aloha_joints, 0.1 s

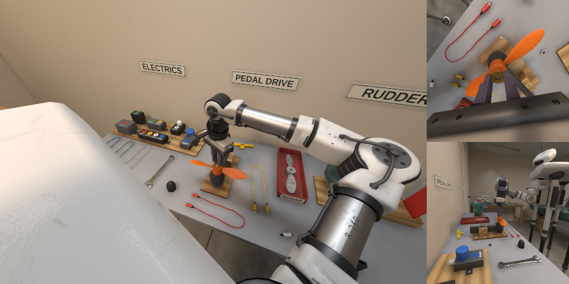R joints 12 104 -83 113 -74 92 -70, 547 319 166, 0 -1 -100, 14 99 -1, 23. Torso joints 600. Base. Camera 233 57 601, 57 51 -64, 67 -74 0
[0.210, 1.815, -1.441, 1.969, -1.294, 1.600, -1.222, 0.21, 0.600, 0.000, 0.000, 0.000]

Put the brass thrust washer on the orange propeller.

[0.209, 1.809, -1.450, 1.972, -1.301, 1.595, -1.221, 0.17, 0.600, 0.000, 0.000, 0.000]
